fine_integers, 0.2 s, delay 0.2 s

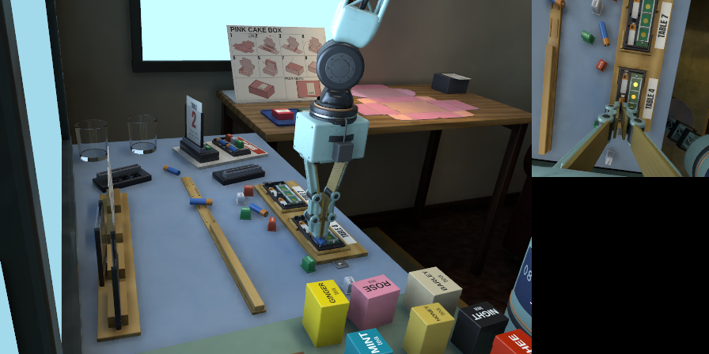R 587 -89 917, 0 0 -100, -94 -33 0, 4. Base. Camera 771 754 1402, -7 -91 -41, -100 5 7
58694,-8910,91696,25605,-18158,-34,428,0,0,0

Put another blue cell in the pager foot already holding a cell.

64046,-12239,93148,27770,-14660,9,2900,-5,-7,-1
